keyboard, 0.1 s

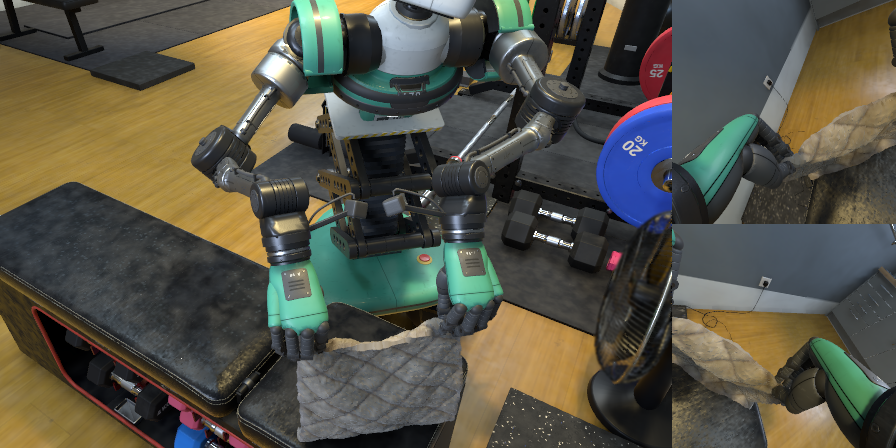R -24 571 473, 6 100 3, 20 2 -98, 0, tips 15 29 124, 21 44 124, 4 44 124, -12 47 122, -28 49 109. L 171 571 513, -8 100 2, -20 -3 98, 0, tips 15 -30 124, 21 -45 124, 5 -43 124, -13 -47 122, -28 -49 109. Camera 1268, 1 59 80, 100 -1 0

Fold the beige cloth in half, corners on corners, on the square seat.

R> a2 f4 w13 x1 L> a2 f3 w13
